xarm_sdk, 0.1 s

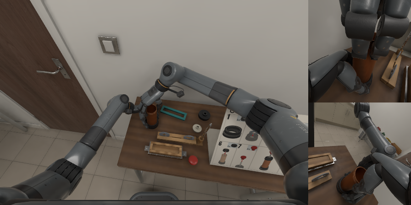R 503 14 136, -1 -2 -100, -38 93 -1, 47, tips 14 13 124, 26 76 124, 6 78 124, -13 42 57. L 514 9 23, -43 -51 -74, -76 65 -1, 63, tips 17 -1 124, 26 -78 125, 6 -82 125, -14 -43 56. Base. Head 0 53. Camera 123 -1 699, 61 0 -79, 0 -100 0
right.set_servo_cartesian([503.5, 13.5, 135.6, -179.4, -0.8, -157.8])
right.set_gripper_position(419)
right.move_thumb(14.0, 13.1, 123.6)
right.move_index(26.2, 76.3, 124.5)
right.move_middle(5.6, 77.6, 124.4)
right.move_ring(-13.5, 41.9, 56.8)
left.set_servo_cartesian([514.4, 9.4, 23.3, -179.4, -41.8, -131.0])
left.set_gripper_position(557)
left.move_thumb(16.6, -0.9, 123.9)
left.move_index(26.4, -78.3, 124.8)
left.move_middle(5.6, -82.3, 125.0)
left.move_ring(-13.6, -43.0, 56.3)
base.move(0.0, 0.0, 0.0)
head.move(0.0, 52.6)

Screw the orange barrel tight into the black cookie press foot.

right.set_servo_cartesian([504.6, 15.4, 134.5, -179.7, -0.2, -171.1])
right.set_gripper_position(283)
right.move_thumb(18.4, 36.1, 120.3)
right.move_index(25.4, 66.7, 123.1)
right.move_middle(5.6, 67.8, 122.1)
right.move_ring(-13.4, 42.5, 56.8)
left.set_servo_cartesian([515.5, 9.5, 21.5, -179.3, -41.9, -130.8])
left.set_gripper_position(425)
left.move_thumb(17.4, -22.0, 124.0)
left.move_index(26.4, -70.5, 123.9)
left.move_middle(4.6, -73.4, 123.8)
left.move_ring(-13.4, -42.5, 56.7)
